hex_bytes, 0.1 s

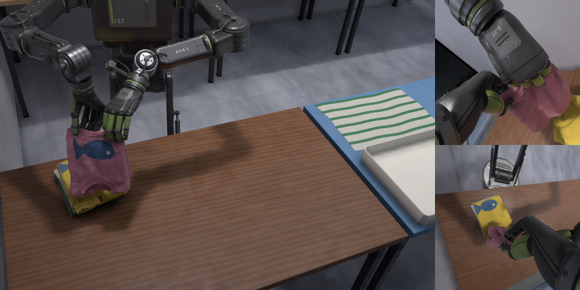R -338 836 940, -24 82 -53, 37 58 73, 4, tips 16 39 124, 21 59 125, 4 57 125, -13 53 122, -28 54 109. L -238 838 930, -11 92 -37, 38 39 84, 6, tips 16 -39 122, 21 -60 125, 5 -60 124, -13 -56 122, -27 -58 110. Base. Camera 1138, 4 68 74, 100 -6 0

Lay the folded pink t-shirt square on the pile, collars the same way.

7DE7C28308247A7785FF98008008008008008008008008008008008008008008007FB7FB8057F77C6768FFF800800800800800800800800800800800800800800800800800800
